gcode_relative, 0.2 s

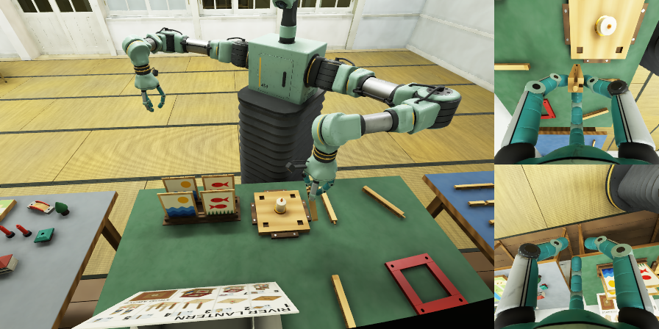R 441 -408 271, 0 0 -100, 0 100 0, 31, tips 0 -24 147, 20 12 146, -20 11 146. L 414 366 206, 0 1 -100, -32 -95 -1, 16, tips 0 17 147, 16 -11 147, -11 -6 145. Base. Camera 923 491 763, -58 -45 -67, -61 79 0

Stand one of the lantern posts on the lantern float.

T1 G91 G1 X0.0 Y0.0 Z0.0 A0.0 B0.0 C0.0 S31.1
T2 G91 G1 X-0.4 Y-1.9 Z-3.6 A0.0 B0.0 C0.0 S1.5
